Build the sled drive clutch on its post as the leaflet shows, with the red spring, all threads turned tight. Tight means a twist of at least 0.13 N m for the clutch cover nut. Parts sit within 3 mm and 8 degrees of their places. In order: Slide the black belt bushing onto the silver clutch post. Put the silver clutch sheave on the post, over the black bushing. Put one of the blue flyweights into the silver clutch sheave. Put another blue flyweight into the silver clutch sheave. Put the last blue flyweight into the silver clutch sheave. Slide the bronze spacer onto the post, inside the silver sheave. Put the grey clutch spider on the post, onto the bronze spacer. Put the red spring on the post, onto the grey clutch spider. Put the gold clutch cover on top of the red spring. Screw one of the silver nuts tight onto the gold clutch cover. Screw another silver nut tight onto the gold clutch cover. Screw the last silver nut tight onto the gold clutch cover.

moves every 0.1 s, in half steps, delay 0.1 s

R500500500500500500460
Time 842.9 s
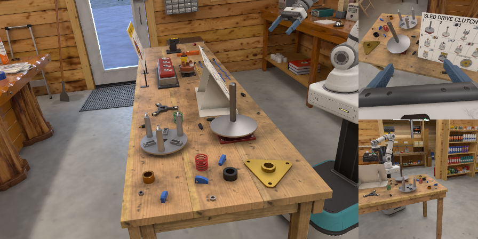C526 R612567590427562470463501593110e710504538

R498504503498500499500
R494510508497502498500
R485520514492502497500
R478530519489502495500
R464536524489502495500
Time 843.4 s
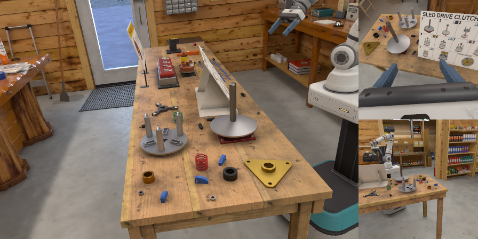C526 R610570592428562469464505593088e708503541

R450536524489500495500
R434532515492496497500
R419528508494492498500
R405516493498488503500
R394502478500484507500
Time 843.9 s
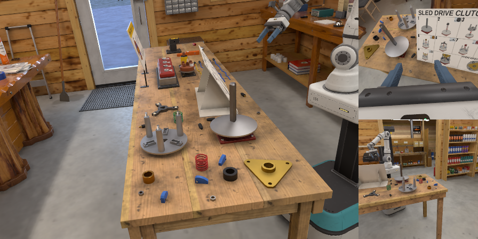C526 R594578596431562461461513591070e694497560

R388494462503482509500
R388490447505482511500
R391490437506480512500
R395490427505480511500
R400494419502482511500
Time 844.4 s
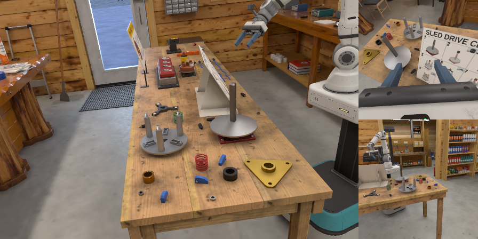C526 R566577583434558452445507583070e677497574

R406496411502484511500
R414498407502484511500
R420500401503484509500
R426502396502484508500
R432504390502484508500
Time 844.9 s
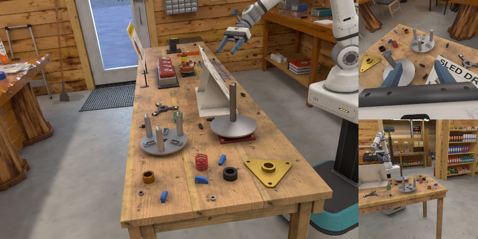C526 R543577559437554444433500575070e660500576

R439506388500484510500
R447506383499484509500
R453508381500486507500
R460508378500486507500
R466510377500486507500
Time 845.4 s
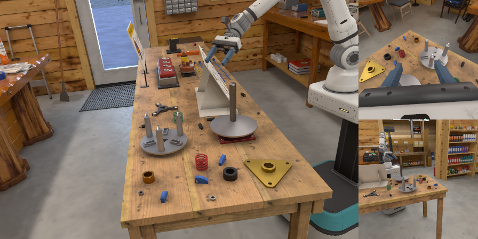C526 R529580529442551436424495565070e645505570

R474512375498486506500
R480514374499486504500
R487514374499486504500
R492516373498488506500
R500518374498488506500
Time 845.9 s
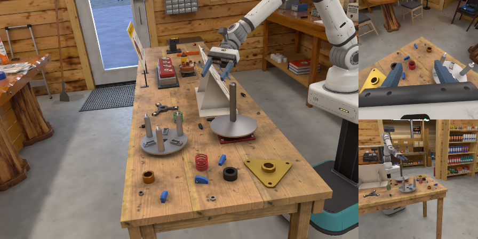C526 R524584497449548429417492555070e634511559

R505520372499488504500
R511520374499488504500
R515524379501488503500
R521528385499488502500
R520540400500492500500
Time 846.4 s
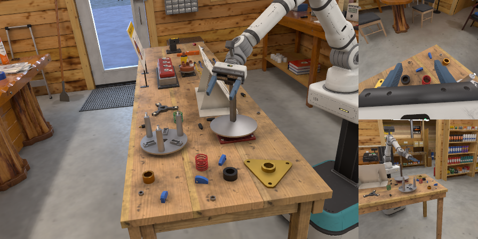C526 R526590464455547424412490546070e628519545

R519554416501494498500
R514572437503496495500
R509588458506498492500
R506604480508502488500
R507616497509504487500
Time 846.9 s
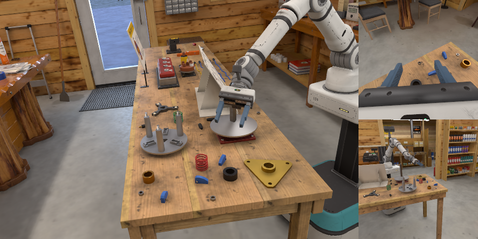C526 R530608447460551424410492542070e622528533

R506616509509506487500
R505610513509506487500
R507592515508504488500
R506576512506502492500
R505554511505502493500
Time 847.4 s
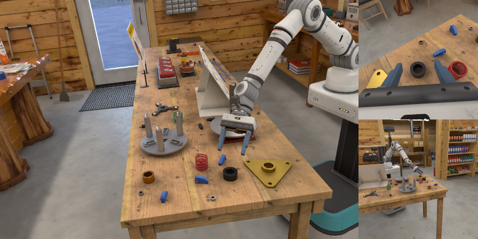C526 R532635449463561429411499545070e614540528

R505536506503502495500
R505518503
R502506501
hold
hold
hold
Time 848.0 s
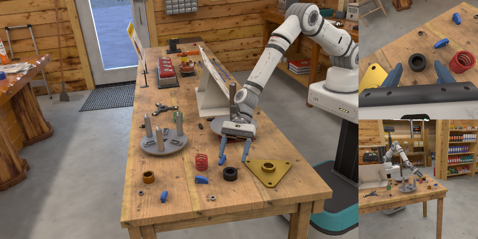C526 R532642450464563431411500546070e612544526

R501504496
R498508492
R497518483
R493526478
R490534476
R490534476
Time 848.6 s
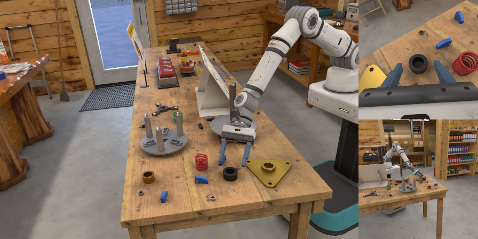C526 R531646447464563431411500546070e611547524

R492528480
R495520487
R496512492
R498506496
hold
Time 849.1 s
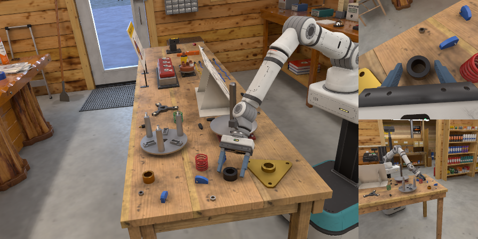C526 R529653442464563431411500546070e608554521

R500500500
R500500500500502500460
R500500500500502500460
R502498501500500500460
R501498503500500500460
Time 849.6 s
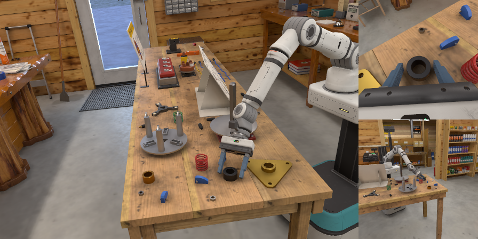C526 R529653442464563431412500547061e609555521

R499500502500500500460
R500500500500500500460
R500500500500500500490
R500500500500500500490
R500500500500500500490
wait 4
R500496500
R500492500
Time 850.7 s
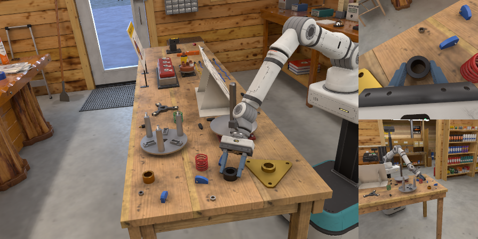C526 R529653442464563431412500547050e608554521

R500482500
R502468501
R503452507499498502500
R504438515
R506420526500496500500
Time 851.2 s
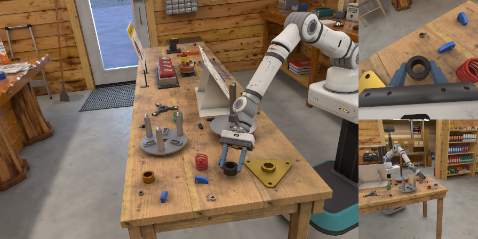C526 R530646443464563431411500546050e610551522

R511406534500496500500
R515396545500494500500
R517392553500494500500
R518388559500492500500
R519386561500492500500
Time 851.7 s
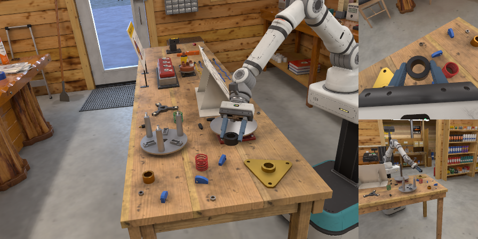C526 R533621454467563430409500542050e617533532

R520390567500492500500
R521398572500494500500
R523408579500494500500
R525420587
R527436599
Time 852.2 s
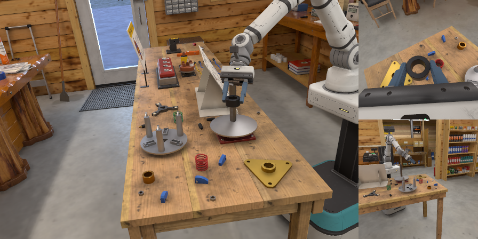C526 R538595472471563428407500537050e630517546

R528448607
R530462615
R533472622500502500500
R533484622498504499500
R530492618498504499500
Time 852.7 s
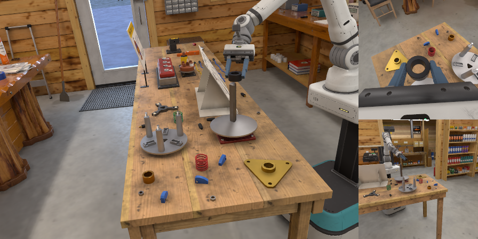C526 R545584502470563428407499538050e643507560

R527506609500504500500
R525514595500504500500
R521522575
R515524559500502500500
R510524538
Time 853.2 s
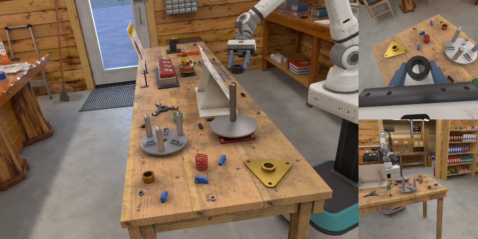C526 R552587526468563429409500540050e650503569

R506518523
R502508511
hold
hold
hold
R496500492
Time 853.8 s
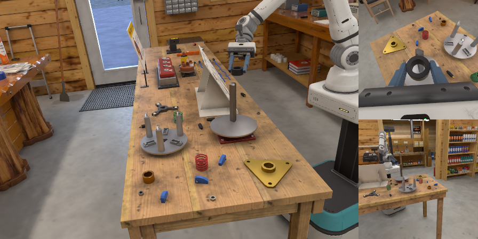C526 R552591530468563429409500541050e649503570

R489500480
R482502463
R475504449
R474506446500502500500
R477508453499502502500
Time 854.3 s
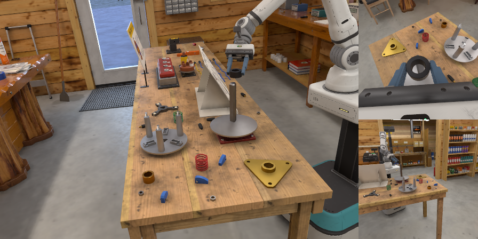C526 R549591523468563429409500541050e646505568

R485512468
R491516484
R496520495
R500526500
R502536501
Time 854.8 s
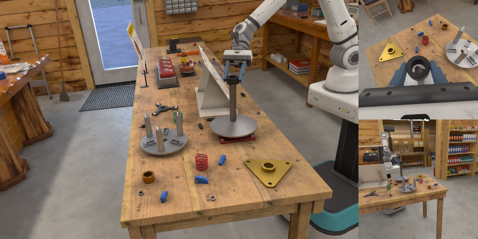C526 R545595516467562429409500542050e641507565

R502546501
R502554501
R502558501
R502560501
R502562501
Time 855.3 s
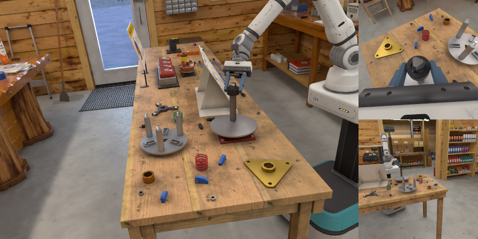C526 R545608516467562429409500542050e634511565

R502562501
R502560501
R502560501
R502560501
R502556501
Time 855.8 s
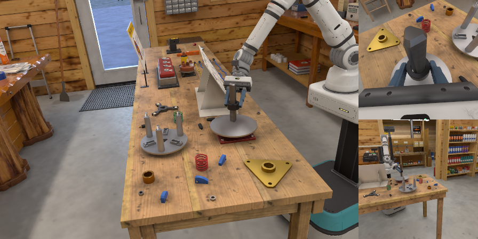C526 R545624516467562429409500542050e625517564

R502550501
R502540501
R500528500
R500516500
R500506500
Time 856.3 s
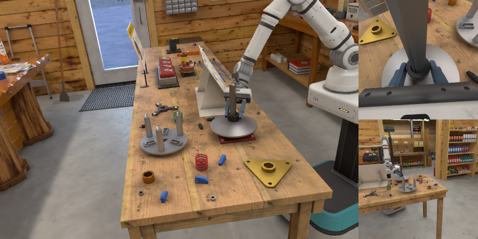C526 R545636516467562429409500542050e617524563

hold
hold
R502502501500500500511
hold
hold
hold
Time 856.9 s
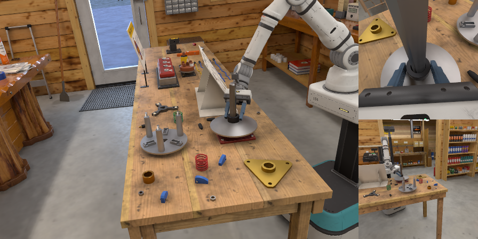C526 R545637516467562429409500542057e616524563

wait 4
R502498501
R504494505
R508486513
R511478522501498498500
R516464533504494498500
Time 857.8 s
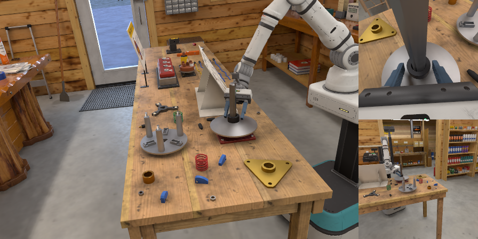C526 R546636517467562429409500542061e617523564

R521450544507490497500
R527432553512484496500
R532420556518476495495
R535410548524466497500
R536408537529458500500
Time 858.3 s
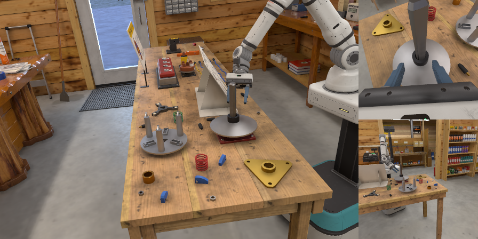C526 R552622529477569431405499531061e629514570

R536410515534450507500
R535412495539444514500
R533418467541440526500
R530422446539438534500
R527426429537438542500
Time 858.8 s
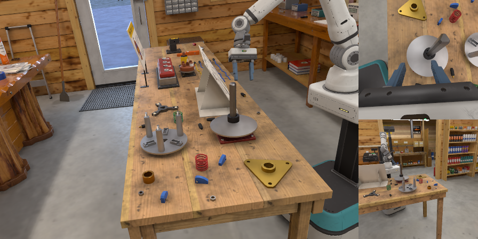C526 R561600531495587451402486485056e645505567

R526428420533438547500
R525432415531440550500
R523440414526440550500
R521458413524440546500
R521480413522440542500
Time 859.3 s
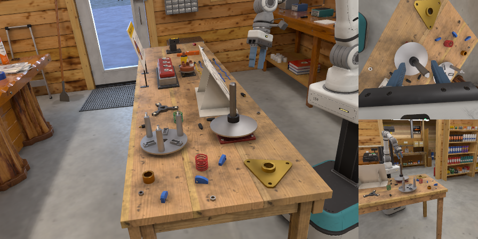C526 R568582511477593471438463431056e664499561

R521508410521440536500
R521530413520440531500
R519552419517442524500
R517562426515448520500
R515560440513456516500
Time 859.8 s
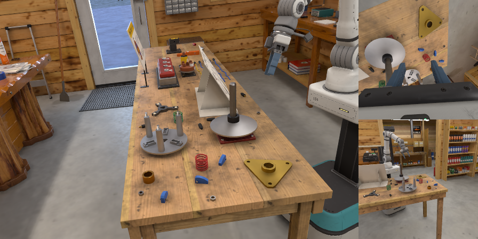C526 R574585488463588471495467406056e666499555

R513550453511464512500
R510534468509476508500
R505522479504486505500
R502510489501492503500
hold
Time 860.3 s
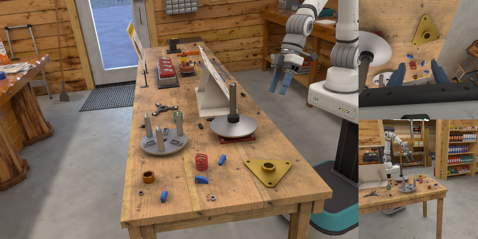C526 R577596477462587469525477406056e661502549

R500498500500500500500
R500498500
hold
B501500501
B506500511
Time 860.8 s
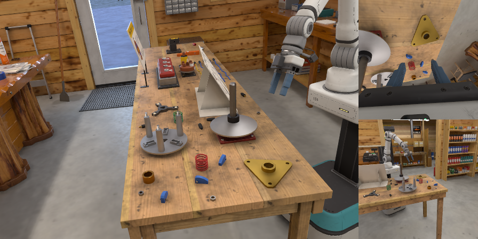C526 R577597476462587468526477406056e661502548

B515500528
R499502497 B525501550
B532502568
R501500498 B535503579
R501500498 B533504579
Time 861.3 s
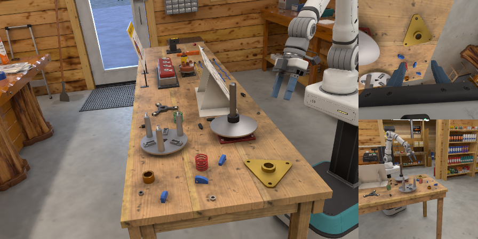C526 R577597464465587465533477408056e655502542

B526504567
B515505542
R501498503 B506508511
R497498505 B503509486
B506509468
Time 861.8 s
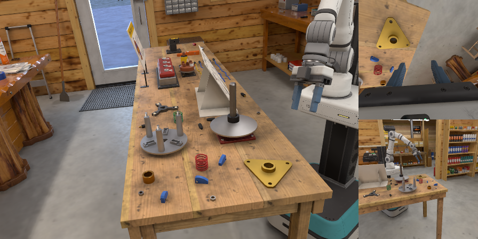C526 R586597442471587460548477415056e650502532

B510509447
R497502501 B514509427
R498500503 B517508409
R498500503 B519506393
R496500502500502500500 B520505380
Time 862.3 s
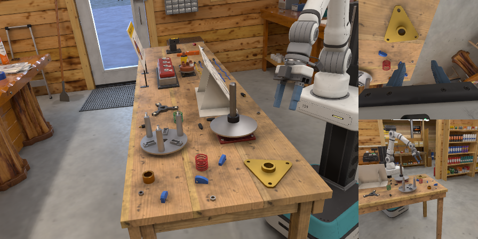C526 R570596449467587463540477411056e643502532

B521504374
R500500500 B521502376
R499500502 B521500382
B517500394
B514499411
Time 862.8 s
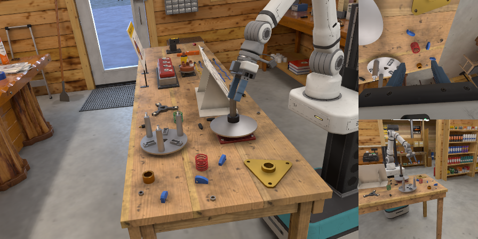C526 R534597478458587473513477404056e628502538

R504500498 B511495436
R500502500 B507494456
hold
R502498497500498500500
R501500496
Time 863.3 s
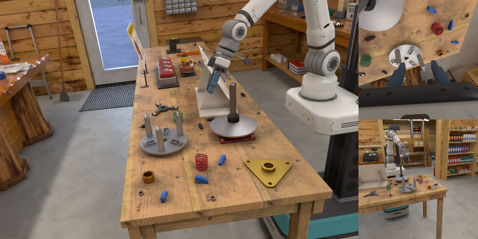C526 R519597498454587481497477403056e621502542

R502498497
hold
hold
hold
hold
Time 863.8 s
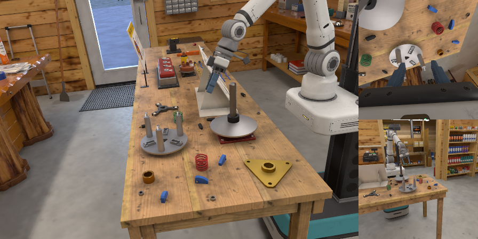C526 R519597498455587481497477403056e620502542

hold
B503500500
B511500500
B522500500
B531500502
B535501506
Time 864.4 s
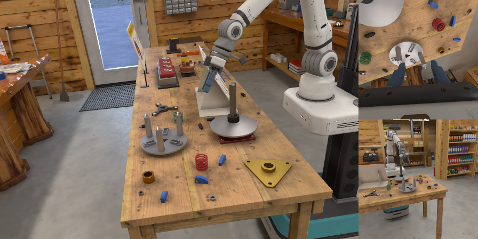C526 R514596500454587481496477403056e616502543

B533501506
B526501506
B514501506
hold
hold
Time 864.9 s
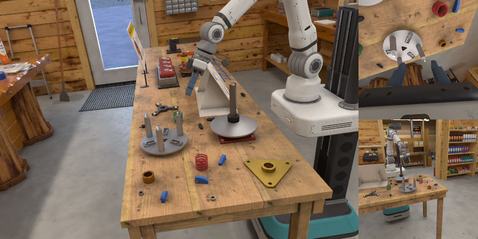C526 R499597498455587481496477403056e602502541

hold
hold
hold
hold
R492504497 B500500500
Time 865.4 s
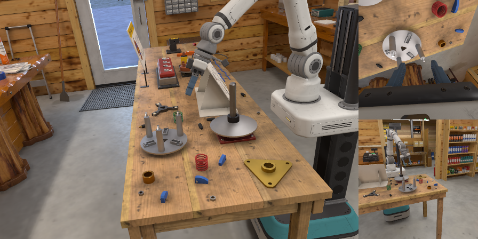C526 R500597498455587481497477403056e602502541

R480512494
R466522489502500494500
R453530484505500489500
R434542479509500480500
R422550476512500472500
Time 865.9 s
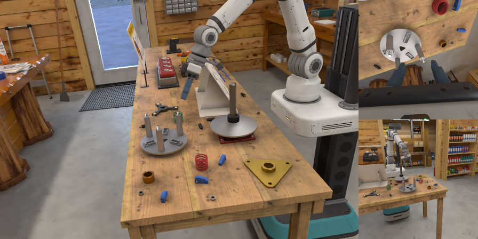C526 R494600496458589482496479402056e593505538

R418554475514500466500
R419554476514500461500
R432546480513500463500
R446536483513500467500
R465522488509500477500
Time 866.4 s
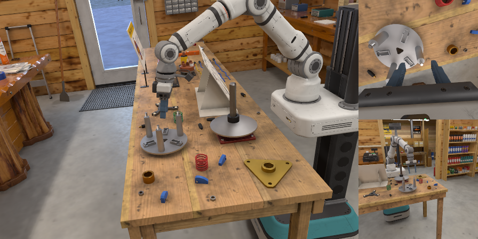C526 R474614489487599494492493401056e563528527

R478512492505500486500
R489504498502500494500
R498500499501500498500
hold
hold
